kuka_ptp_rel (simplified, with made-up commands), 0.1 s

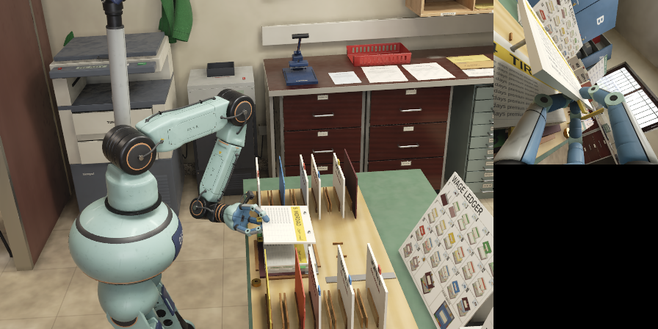R joints -36 77 129 81 -104 85, 371 -8 119, 77 -63 9, -57 -61 55, 1, tips 0 -5 145, 11 7 145, -6 3 141. Torso joints 321. Base. Camera 309 -1528 1058, 1 90 -44, 100 -4 -5

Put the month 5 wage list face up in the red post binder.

PTP_REL {A1 -0.07, A2 0.10, A3 -0.20, A4 -0.50, A5 1.01, A6 -1.06}
GRIP(13.1)
